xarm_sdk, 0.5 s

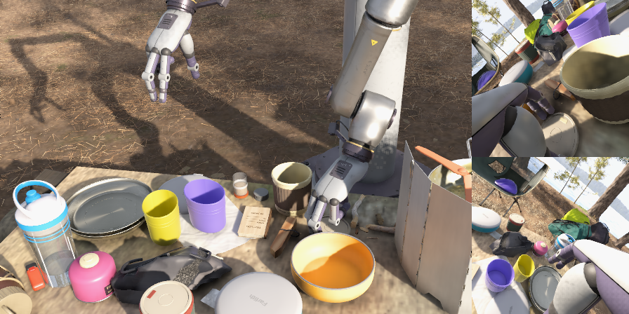R 553 -231 292, 0 0 -100, 100 0 0, 106, tips 16 -12 136, 28 115 137, 5 116 138, -11 31 88. L 514 113 20, 1 1 -100, -98 22 -1, 72, tips 17 -7 137, 27 -96 138, 5 -96 138, -11 -31 88. Camera 1308 470 735, -68 -51 -53, -56 83 -8
right.set_servo_cartesian([552.5, -230.9, 291.7, 180.0, 0.0, 90.0])
right.set_gripper_position(850)
right.move_thumb(16.5, -12.5, 135.6)
right.move_index(28.4, 114.7, 137.3)
right.move_middle(5.5, 115.7, 137.9)
right.move_ring(-10.9, 30.7, 88.3)
left.set_servo_cartesian([514.1, 113.4, 19.9, -179.4, 0.8, -102.7])
left.set_gripper_position(581)
left.move_thumb(16.7, -7.2, 137.1)
left.move_index(26.6, -95.9, 138.3)
left.move_middle(5.5, -95.8, 137.8)
left.move_ring(-10.9, -30.6, 88.2)

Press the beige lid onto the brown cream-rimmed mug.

right.set_servo_cartesian([552.6, -231.0, 291.7, 180.0, 0.0, 90.0])
right.move_thumb(16.4, -12.1, 135.7)
right.move_ring(-11.1, 30.8, 88.6)
left.set_servo_cartesian([514.5, 113.3, 17.4, -179.4, 0.8, -102.7])
left.set_gripper_position(556)
left.move_thumb(16.6, -11.4, 137.0)
left.move_index(26.6, -95.1, 138.3)
left.move_middle(5.5, -93.3, 137.8)
left.move_ring(-10.9, -30.2, 86.2)
